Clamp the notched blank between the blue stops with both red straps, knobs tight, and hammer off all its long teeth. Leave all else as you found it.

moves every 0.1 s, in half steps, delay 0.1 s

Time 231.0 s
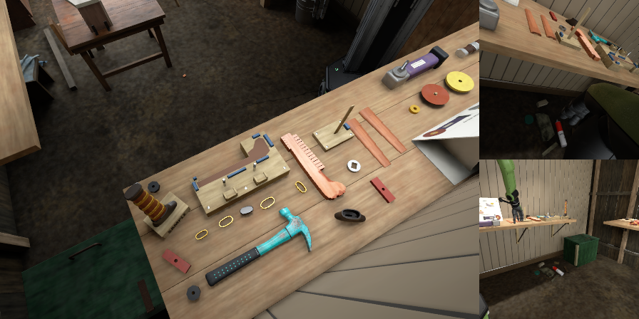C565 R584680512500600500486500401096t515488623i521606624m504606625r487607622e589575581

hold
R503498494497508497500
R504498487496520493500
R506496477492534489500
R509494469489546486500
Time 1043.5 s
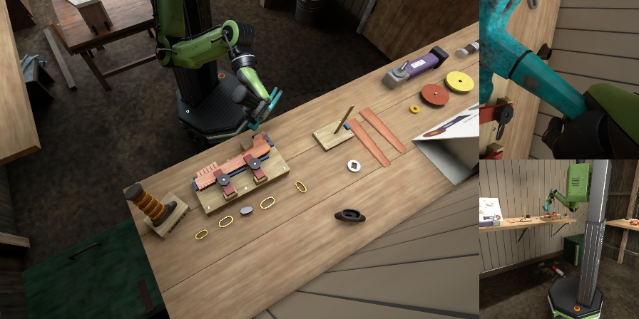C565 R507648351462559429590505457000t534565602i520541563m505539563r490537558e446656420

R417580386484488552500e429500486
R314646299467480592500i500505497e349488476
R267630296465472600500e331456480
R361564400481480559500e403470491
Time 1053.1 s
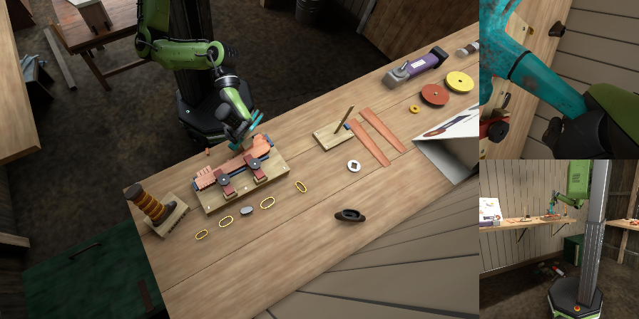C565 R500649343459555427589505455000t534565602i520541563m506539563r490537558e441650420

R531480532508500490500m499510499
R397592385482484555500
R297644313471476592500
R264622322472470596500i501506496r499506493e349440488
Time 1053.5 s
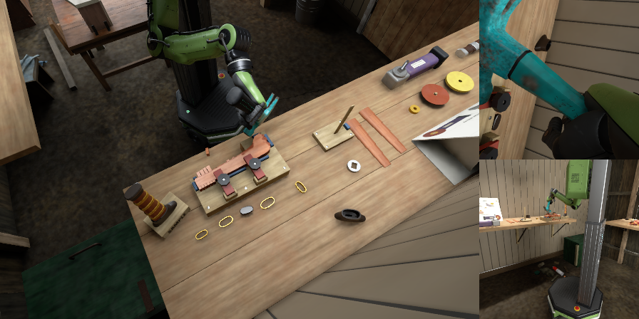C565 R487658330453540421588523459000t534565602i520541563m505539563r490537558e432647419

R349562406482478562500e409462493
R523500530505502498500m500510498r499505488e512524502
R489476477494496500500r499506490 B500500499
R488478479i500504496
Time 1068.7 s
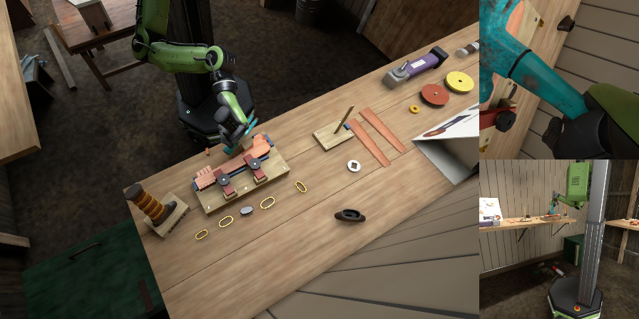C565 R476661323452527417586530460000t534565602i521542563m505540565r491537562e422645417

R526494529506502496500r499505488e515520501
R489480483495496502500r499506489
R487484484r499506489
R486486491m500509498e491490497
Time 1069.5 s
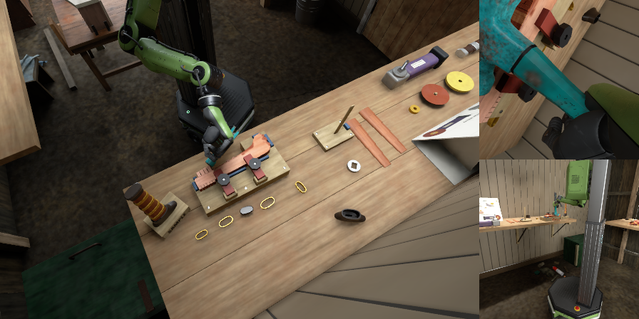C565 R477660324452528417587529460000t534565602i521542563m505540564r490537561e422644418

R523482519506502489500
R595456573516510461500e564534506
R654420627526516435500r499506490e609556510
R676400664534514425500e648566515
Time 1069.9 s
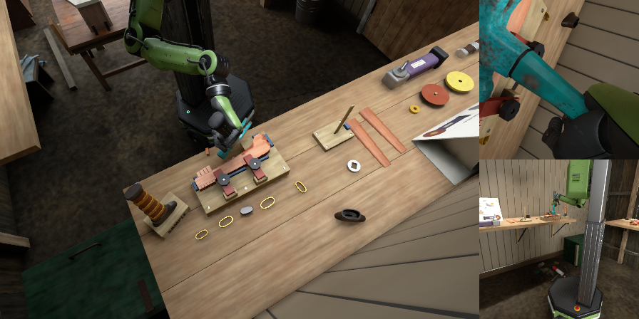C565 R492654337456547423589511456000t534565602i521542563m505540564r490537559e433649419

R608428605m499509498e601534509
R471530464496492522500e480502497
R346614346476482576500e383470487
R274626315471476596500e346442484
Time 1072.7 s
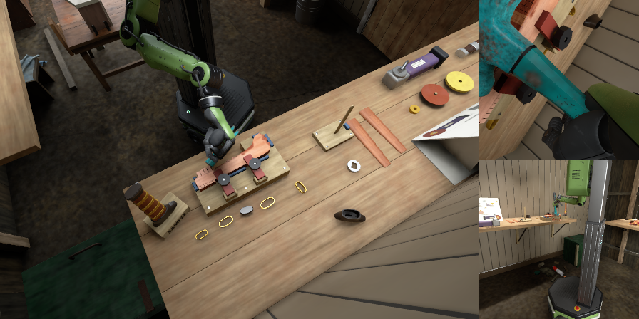C565 R478660324454529416587533463000t534565602i520542563m506540564r490537560e425640419

R490500492501496504500
hold
hold
R537482528507504486500
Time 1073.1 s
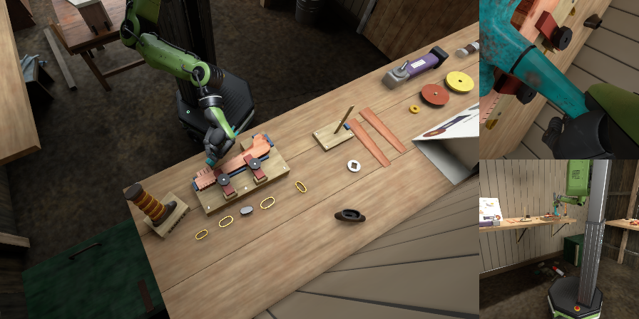C565 R478660323454529416587533464000t534565602i521542563m506540564r490537560e425640419

R610452578520514456500r499506489
R662414627529520432500
R673390657536520426500
R583444581520508469500i499504496
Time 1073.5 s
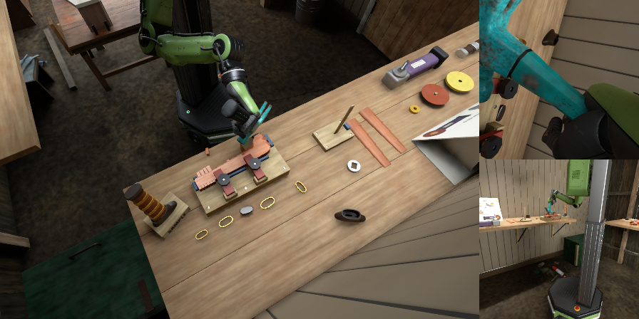C565 R505647345462558429589504455000t534565602i521542563m506539563r490537558e444647421

R445550441492488533500r499506492
R327630343476476578500
R267626327471470591500
R273588363475468585500
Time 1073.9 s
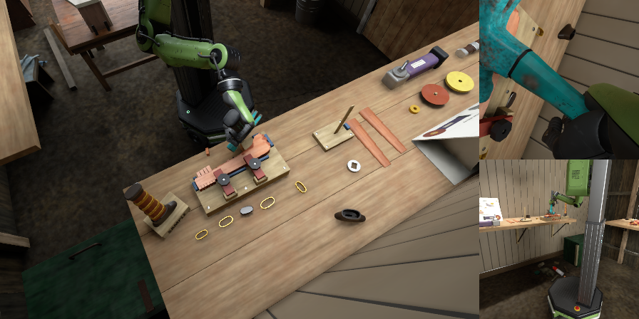C565 R478662323453530417586534463000t534565602i520541563m506539563r490537559e427641419

R434522472494488528500
R491484488497496501500
R488484485498496499500m499509498e487488495
R487490489e491498495
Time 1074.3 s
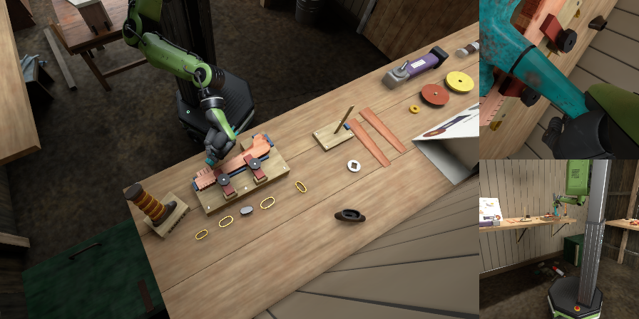C565 R478660322454530417587534464000t534565602i520542563m505540564r490537561e426638419

Rr500506489e493512495
Re489510494
R488498491501496504500
Re492496499
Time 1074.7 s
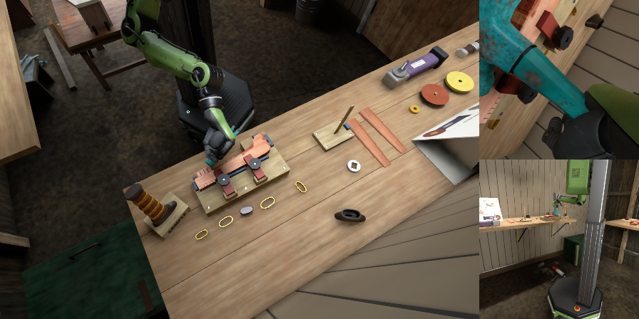C565 R478660323454530416587534464000t534565602i520542563m505540564r490537560e426638420

R487488495i500504496m500509498
R494464500498500510500
R497430503498502516500
R503400514499506521500e511480481
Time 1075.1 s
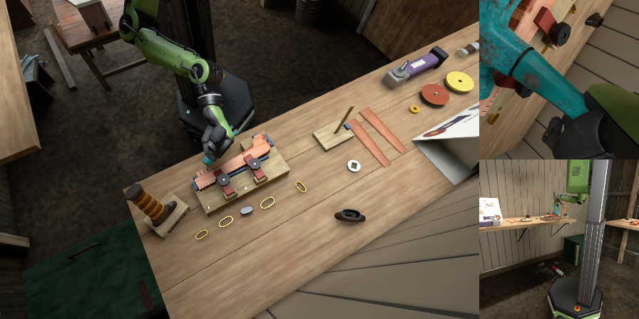C565 R477653322451527417585538463000t534565602i521542563m506539563r490537559e426634419

R509388527499508519500e521488478
R512406532501508515500e522498480
R506428524502506511500e518494485
R502466513e512500491
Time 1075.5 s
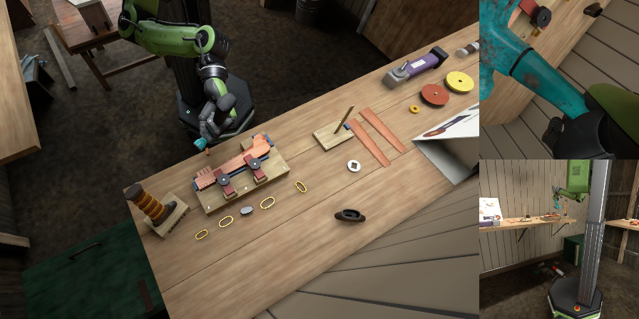C565 R477634328444519419578547458000t534565602i520542563m506539563r490537559e429630415

R502488505e508504496
Re506506500
hold
R505500504
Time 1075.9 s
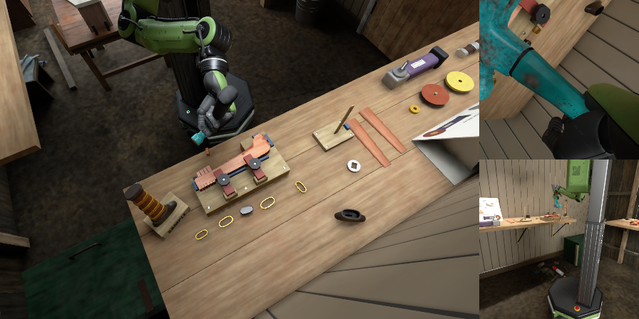C565 R477632328444519419577548457000t534565602i520542563m506539563r490537559e429629415

hold
R506504502e509514499
R506516502e509526499
R508532503m499510499e508536501
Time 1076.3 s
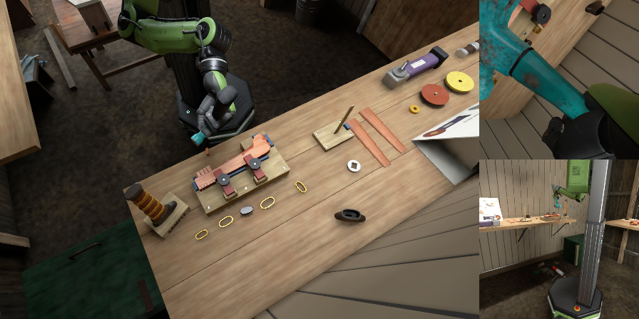C565 R477634328444518419577548457000t534565602i520542563m506539563r490537559e429631415

R508540503e506540500
R508536503e508540501
R508532503r499506492e509538499
R508530503e509538499
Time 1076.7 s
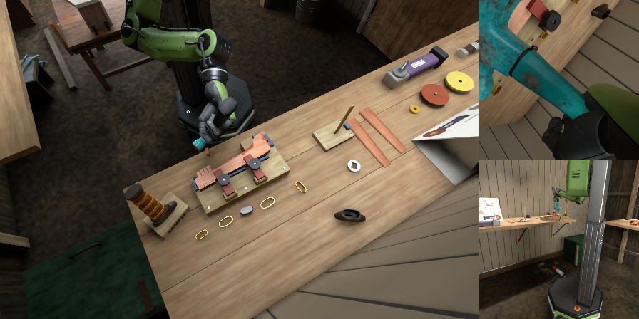C565 R476641328444519419577548457000t534565602i520542563m505539563r490537559e428636415

R509528503e509538499
R509530503e509538499
R508528503e509538499
R508530503i501505496e509538499
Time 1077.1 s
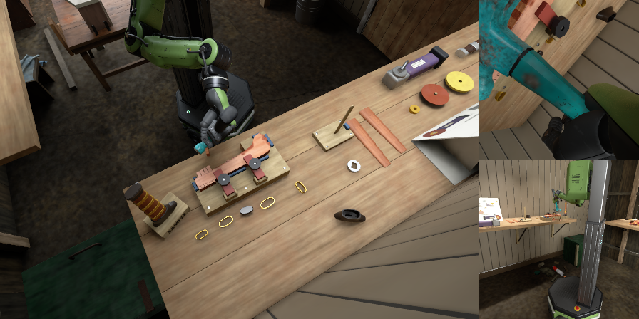C565 R477647328444519419577548458000t534565602i520542563m505539563r490537559e428642415

R508530503m500510500e509538499
R509530503e509538499
R508530503e509538499
R508530503i500505495e509538499
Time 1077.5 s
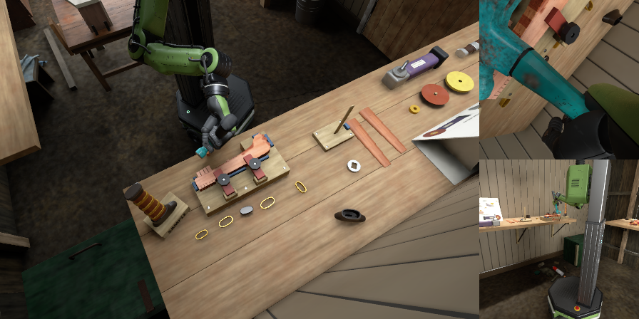C565 R476654328444519419577548458000t534565602i521542563m505540564r490537559e428650415

R508530503e509538499
R508524503e511538498
Re512532496
R508502503r500507492e511520498
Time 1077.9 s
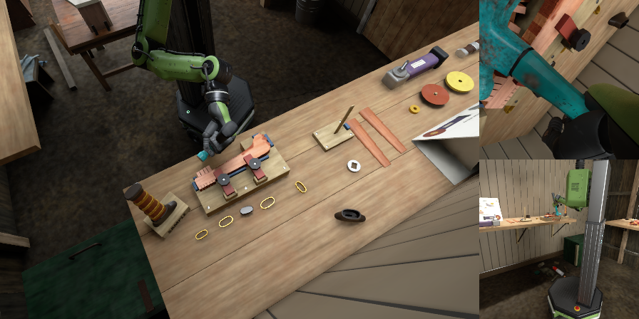C565 R476659328444519419577548457000t534565602i521542563m505540564r490537559e429656415

Ri499505495e509512499
Re509514499
Re509514499
hold
hold
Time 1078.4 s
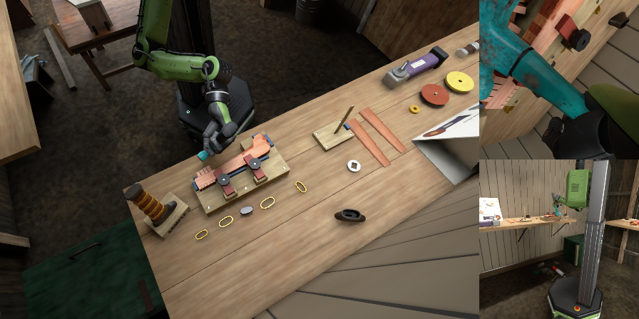C565 R476659328444519419577548457000t534565602i520542563m505540564r490537559e429655415

R556476544507504469500
R604452583510508438500m500510499r499506492e567530503
R627430608512512421500e588540504
R618428614516512423500i500505495e596540505
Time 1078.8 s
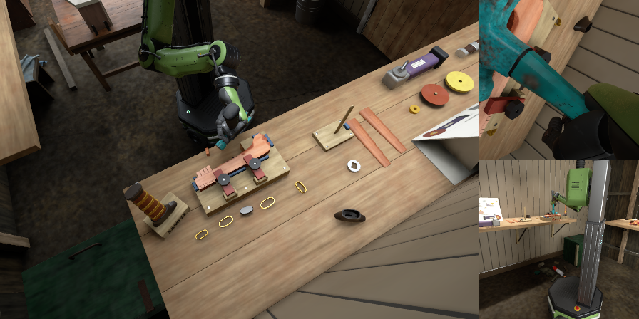C565 R492653341450540423587521455000t534565602i520542563m506540564r490537559e438659416

R604414612517510423500e596522505
R575430591515506435500e574514506
R490516479497500497500e473504499
R392612354479492563500e371484491
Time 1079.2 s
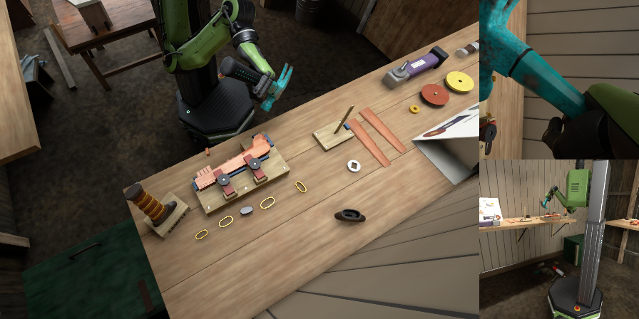C565 R505643354464557426587493452000t534565602i520542563m506540564r490537560e447661417

R305646294472486599500e321452488
R267616304474480601500e330418489
R359554397487486559500e408448494
R504492508503500499500i501504495m499509497r499506486
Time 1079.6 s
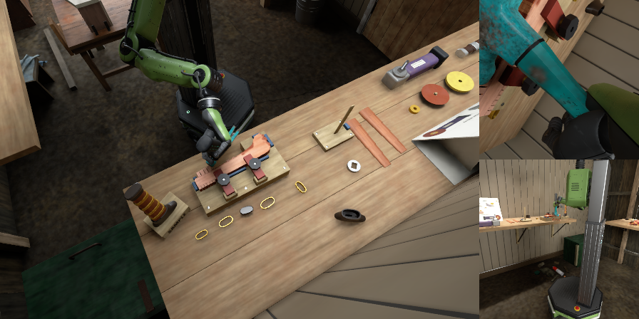C565 R476662325448525418585529456000t534565602i520542564m506540565r490538563e421651415

R487480483r500506490e477478494
R486490491e487494495
Re491510497
Re489506496
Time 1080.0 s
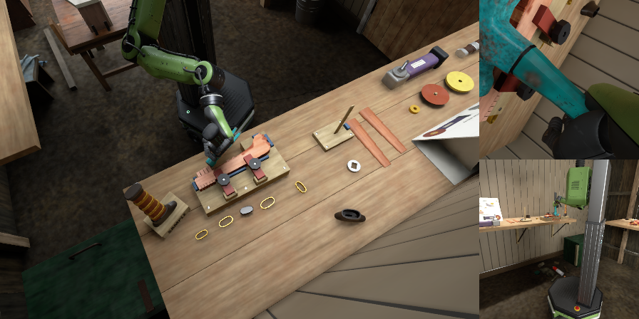C565 R477660325449526418586527456000t534565602i521542563m505540564r490537560e422650416

R488498491501496504500i500504495r499506489
Re487492500
R485494495
R538476537506502483500
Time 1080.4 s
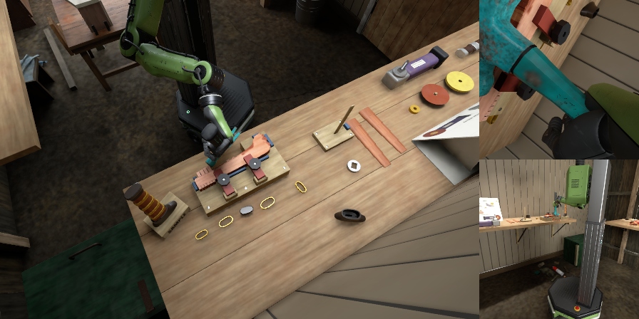C565 R476660325450526418586527456000t534565602i521542563m505540564r490537560e422648416

R615446600519508449500i499504496e576544509
R670406658526510424500e627568513
R676384690532506418500e664568517
R587436595516500463500e584530509
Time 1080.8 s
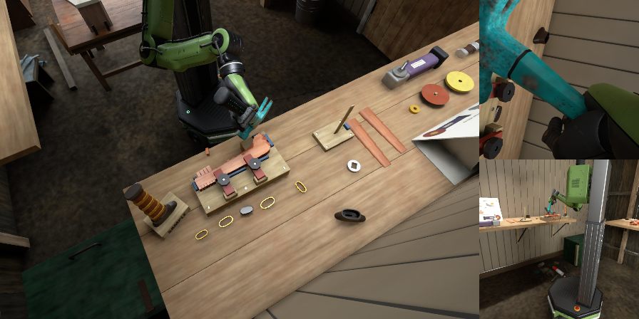C565 R500649347461553425588499453000t534565602i520541563m505539563r490537558e435654418

R450548433490492533500e451492495
R335628316473488584500e354460485
R272628297472482600500i500505496e333426484
R294588348479478586500e372426489
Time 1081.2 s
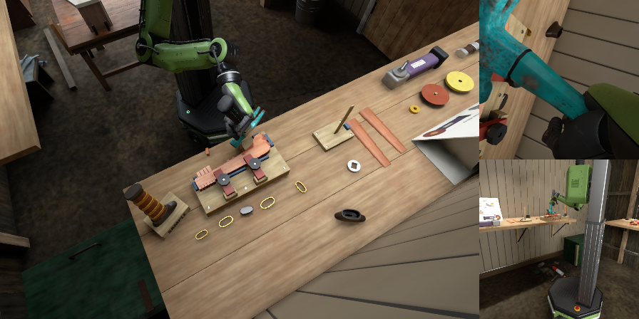C565 R478661326451528417587527458000t534565602i520541563m505539563r490537558e423648417

R440526461494490528500e462482499
R496488492497496501500r500505488
R488480481r500506490e483480494
R485486488497498501500e488492493
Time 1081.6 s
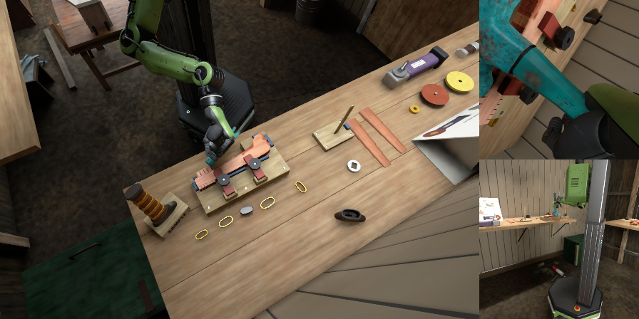C565 R477660324452526416587529460000t534565602i520542563m505540564r490537561e421645417

Re489506494
Re486504493
R486494491499496504500r499506489
R488494493
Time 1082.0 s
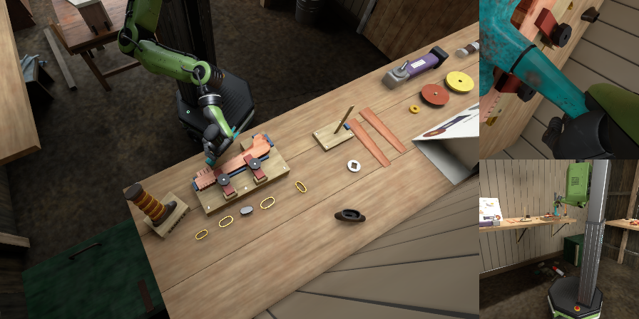C565 R477660325452526416587528459000t534565602i520542563m505540564r490537560e421645417

R501488503503498499500
R570460553511506470500e545526504
R643424616523514438500i501505496e602556507
R683392671531514420500e651572512
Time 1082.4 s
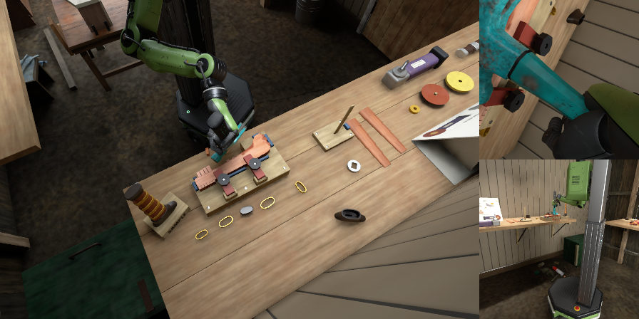C565 R490654335455542421589512456000t534565602i521541563m505539563r490537558e430650418

R656382663530510428500m500510499e653546513
R534478534508498490500e539516504
R403592381483488558500e413484494
R303648306472482594500e340454488
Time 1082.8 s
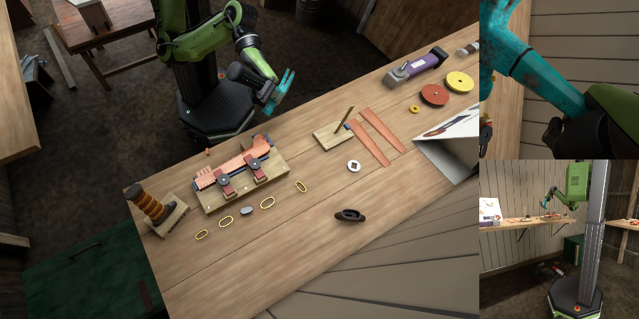C565 R500649343459549423590506456000t534565602i521542563m506539563r490537558e438653419

R261626314472474598500e341428486
R342568395482480566500i499505496m500510500e405450493
R487514500502498511500r499505487e497510501
R487480476494496500500r499506489 B500500499
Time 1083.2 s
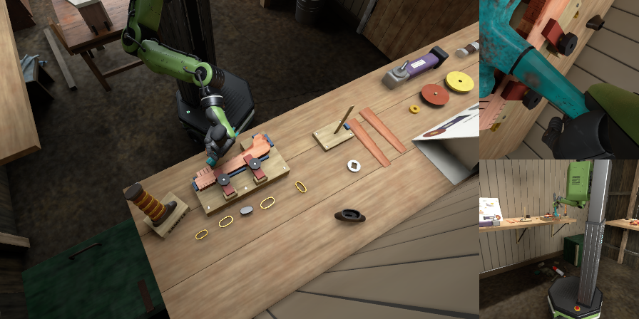C565 R478663325453525416586533462000t534565602i521542563m506540564r490537561e423646418

R488480481
R486480486m499509499
hold
hold
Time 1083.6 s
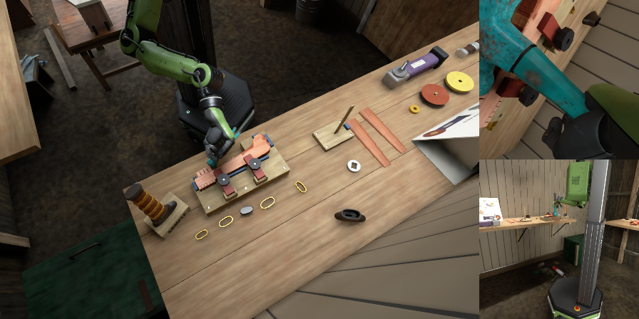C565 R478661324454526415587530461000t534565602i520542563m506540564r490537560e423646418

R566454552511506470500
R644414619524516434500e602546508
R680370671532518414500e646556509
R649382670533514427500m499510499r500506491e645548511
